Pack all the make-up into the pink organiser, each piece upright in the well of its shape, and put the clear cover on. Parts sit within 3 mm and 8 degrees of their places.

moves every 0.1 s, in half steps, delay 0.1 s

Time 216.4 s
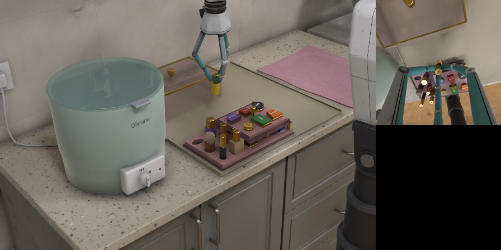C531 R511685616500600500598500480013t500487698i512507698m489506698e596620642

R478492444500548500500
R478494441500548500500t500515495i478486490m520486491
R479496442500550500500
R477496443500550500500
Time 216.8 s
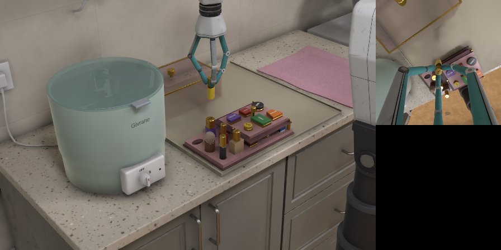C531 R508684608500600500589500455013t500486698i511507698m489506698e590621639

R477498443500550500500
R477498443500548500500
R477498443500548500500
R478498444500546500500
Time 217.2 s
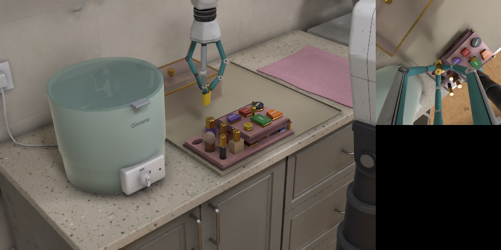C531 R504684599500600500574500432013t500486698i511507698m489506698e584622636

R478500444500546500500
R478506444500542500500
R478512444500536500500
R481520448500530500500
